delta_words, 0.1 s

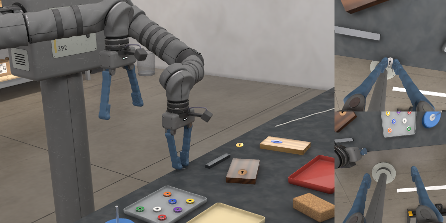R -139 379 1325, 0 100 0, -58 0 -81, 124. L 13 577 1405, 0 100 0, -64 0 -77, 14. Camera 591, -1 28 96, 100 4 0

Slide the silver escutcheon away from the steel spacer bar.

R right 0 L right 0 tipaway 0
